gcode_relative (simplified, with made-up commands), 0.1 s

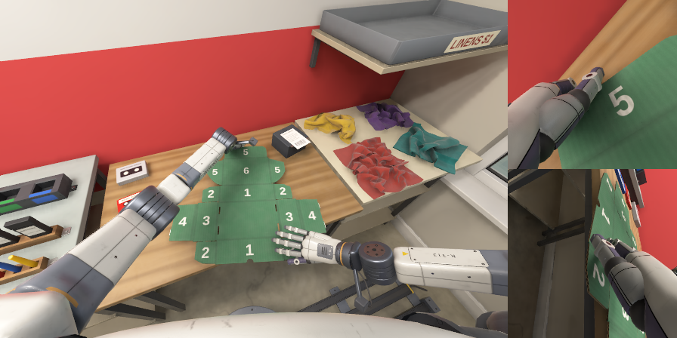R 334 -180 731, 49 6 -87, 13 98 14, 28, tips 56 104 75, 33 139 101, 5 153 102, -18 145 98, -40 123 85. L 735 57 742, 0 0 -100, -100 0 0, 0, tips 65 -95 80, 23 -81 105, 5 -84 111, -13 -78 106, -32 -69 91. Base. Camera 127 -4 1379, 64 -3 -76, -5 -100 0

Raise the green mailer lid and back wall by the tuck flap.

T1 G91 G1 X4.6 Y4.8 Z-0.4 A2.1 B2.7 C1.4 S29.5
T1 M100 (index) -1.5 1.8 -0.8
